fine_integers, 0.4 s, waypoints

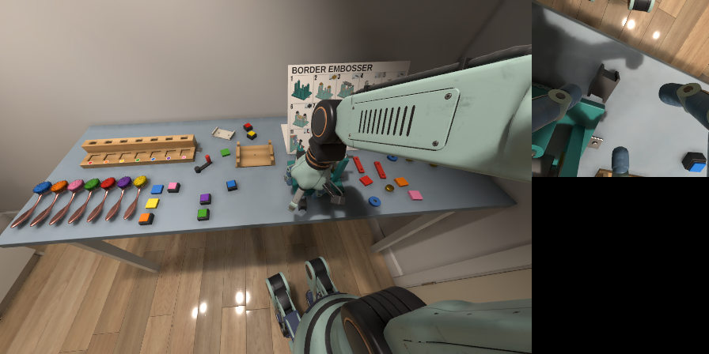R 295 4 71, 6 10 -99, 34 93 12, 78, tips 0 -47 147, 41 23 147, -41 23 147. Base. Camera 77 185 507, 57 -20 -80, -34 -94 0
29537,449,7050,5368,30440,1762,7816,0,-4703,14698,4116,2339,14686,-4058,2345,14672,0,0,0

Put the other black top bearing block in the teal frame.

29545,600,1515,5268,29324,2148,7841,0,-4720,14698,4168,2391,14697,-4117,2306,14668,7,17,0
